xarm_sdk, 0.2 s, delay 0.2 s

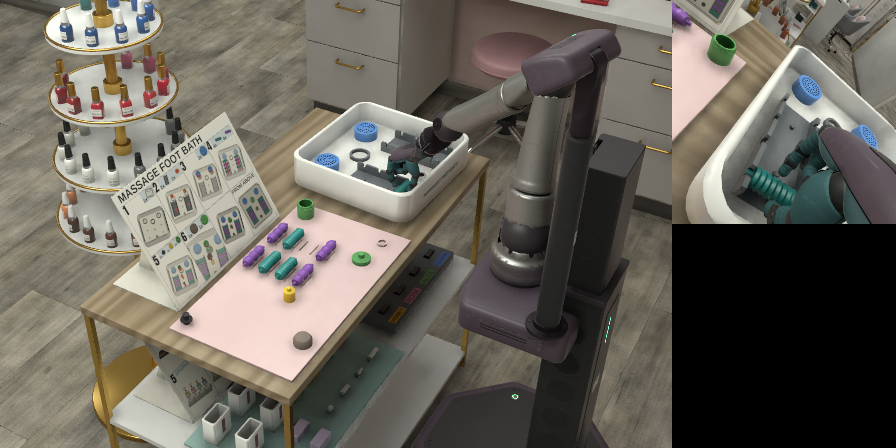R 444 -154 65, -1 -1 -100, 100 -7 -1, 18, tips 16 25 124, 16 69 126, 6 45 63, -10 43 56, -22 42 51. Base. Camera -449 1700 1474, 41 -69 -60, -86 -51 0
arm.set_servo_cartesian([444.0, -153.8, 64.9, -179.6, 0.7, 85.9])
arm.set_gripper_position(156)
arm.move_thumb(15.5, 24.7, 124.1)
arm.move_index(15.5, 69.4, 125.5)
arm.move_middle(6.0, 45.2, 62.9)
arm.move_ring(-9.7, 42.7, 55.7)
arm.move_little(-21.9, 41.8, 50.6)
base.move(0.0, 0.0, 0.0)

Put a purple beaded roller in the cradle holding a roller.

arm.set_servo_cartesian([454.6, -93.1, 116.0, -179.7, 0.8, 87.1])
arm.set_gripper_position(181)
arm.move_thumb(15.5, 22.7, 124.1)
arm.move_index(15.5, 70.8, 125.5)
arm.move_middle(6.0, 44.1, 71.4)
arm.move_ring(-9.7, 40.9, 62.8)
arm.move_little(-21.9, 40.0, 55.9)
base.move(0.1, 0.0, 0.0)
